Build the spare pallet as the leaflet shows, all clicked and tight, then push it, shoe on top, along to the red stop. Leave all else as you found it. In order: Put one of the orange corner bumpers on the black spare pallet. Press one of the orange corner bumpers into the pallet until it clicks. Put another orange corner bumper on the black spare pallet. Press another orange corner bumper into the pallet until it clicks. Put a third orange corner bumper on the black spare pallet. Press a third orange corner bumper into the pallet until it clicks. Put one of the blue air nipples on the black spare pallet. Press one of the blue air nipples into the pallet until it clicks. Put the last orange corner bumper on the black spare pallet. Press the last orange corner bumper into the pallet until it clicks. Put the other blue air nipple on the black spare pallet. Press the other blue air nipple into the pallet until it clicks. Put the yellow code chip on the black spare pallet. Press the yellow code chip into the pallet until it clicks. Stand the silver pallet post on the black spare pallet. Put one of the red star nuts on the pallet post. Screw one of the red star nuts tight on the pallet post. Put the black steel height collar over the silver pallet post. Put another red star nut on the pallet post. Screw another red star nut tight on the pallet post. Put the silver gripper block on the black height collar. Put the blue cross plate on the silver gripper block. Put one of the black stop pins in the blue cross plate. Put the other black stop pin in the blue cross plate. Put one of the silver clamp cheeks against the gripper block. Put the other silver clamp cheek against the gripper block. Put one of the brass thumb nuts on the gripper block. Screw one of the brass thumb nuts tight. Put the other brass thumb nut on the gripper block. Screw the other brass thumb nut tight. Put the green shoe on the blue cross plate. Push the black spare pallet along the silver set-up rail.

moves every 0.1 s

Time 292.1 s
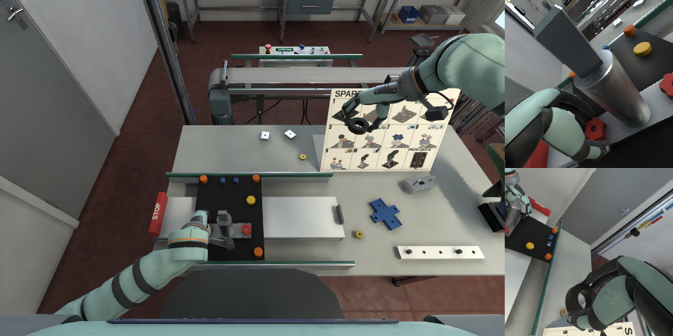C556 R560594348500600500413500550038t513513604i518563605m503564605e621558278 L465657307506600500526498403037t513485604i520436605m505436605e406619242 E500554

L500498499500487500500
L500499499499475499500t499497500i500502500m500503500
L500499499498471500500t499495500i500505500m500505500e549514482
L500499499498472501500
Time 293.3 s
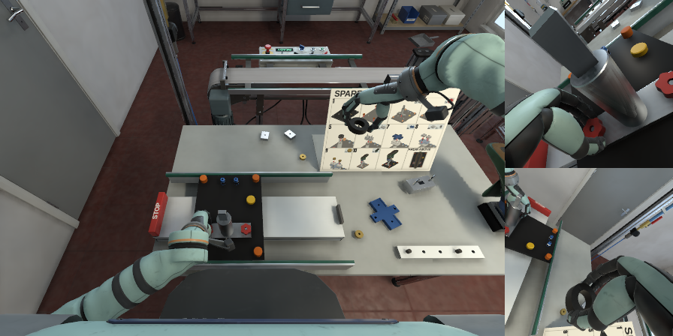C556 R560594348500600500414500550038t513513604i518563605m503564605e621558279 L465657307506600501524499403025t512478604i520441605m505441605e401616245 E500554

L499498499503553499500
L500498499503554499500i499507499e452443548
L500498499502554499500
L500498499502549499500t501489498i499505499m500505498
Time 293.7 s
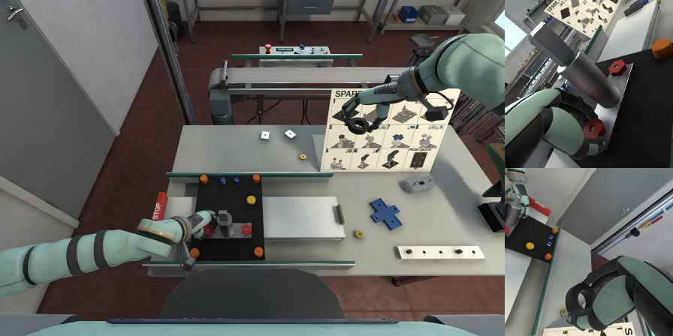C556 R560594348500600500414500550038t513513604i518563605m503564605e622558278 L466658307506600500437504422024t513479604i520442605m505442605e381593266 E500554

L499498500502529499500t500496499i500502499m500502499
Lt500501500i500499500m500499500
Li500499500
L500498499499495499500t499502500i500498500m500498500
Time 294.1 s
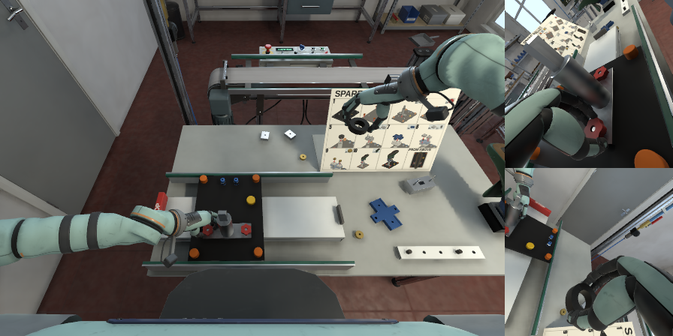C556 R560594348500600500414500550038t513513604i518563605m503564605e621558278 L465657307506600501420505441027t513480604i520441605m505441605e379585273 E500554

L501499499498476499500t499502500i500498500m500497500
L501499499497457500500t500503500i500497500m500496500e514545459
L499498499497448500500t500503500m500497500
L499498499498446500500i500498500
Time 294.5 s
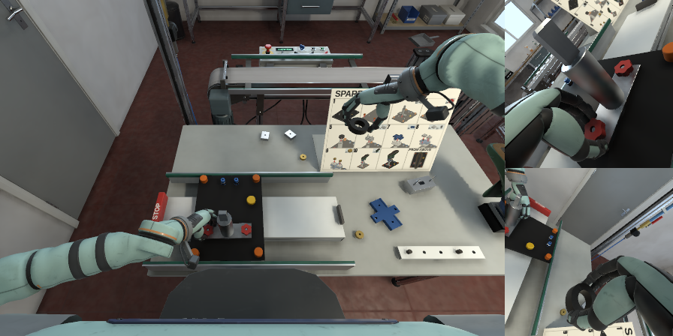C556 R560594348500600500414500550038t513513604i518563605m503564605e622558278 L465657307507600499463502407034t513483604i520438605m505437605e385601258 E500554

L500499499498446501500i500498500e556553454
L500499499497450501500
L499499499499468501500
Lt500501500
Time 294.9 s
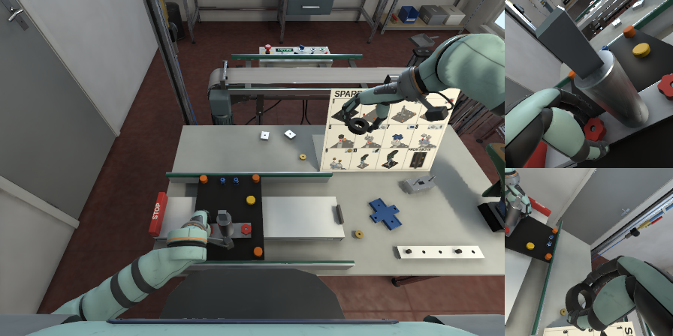C556 R560594348500600500414500550038t513513604i518563605m503564605e621558279 L465657307508600500529497404036t513485604i520436605m505436605e406619242 E500554

L499499499
hold
hold
hold
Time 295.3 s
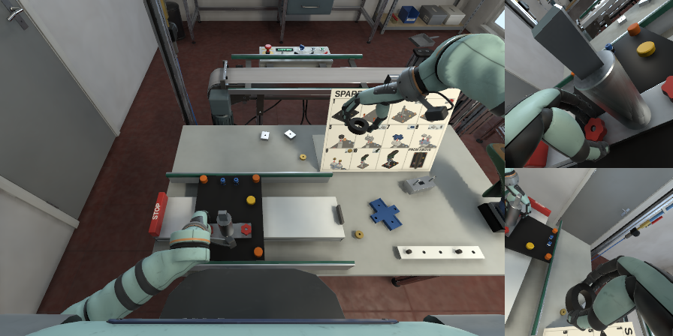C556 R560594348500600500414500550038t513513604i518563605m503564605e621558279 L465657307507600500530498405037t512485604i520436605m505436605e408620241 E500554

L500498500498477500500t500495500i500505500m500505500
L500498500497458500500e571520476
L500499497498471501500i500505500m500505500
L500499498t500501500i500505500m500505500
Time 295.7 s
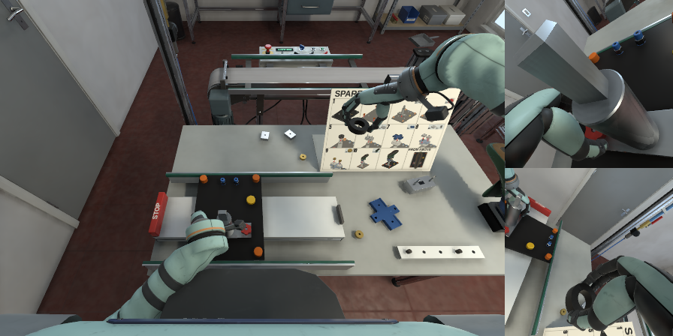C556 R560594348500600500414500550038t513513604i518563605m503564605e621558279 L465657307507600500564495423029t512481604i520441605m505440606e426625234 E500554

L499499499500501500500t500501500i499500500m500501499
L498499499501506500500t501495499i499503499m500504498
L499499499502524500500t501488498i499505499m500506498e457491515
L500499499503544500500t501485497i499507499m500507498
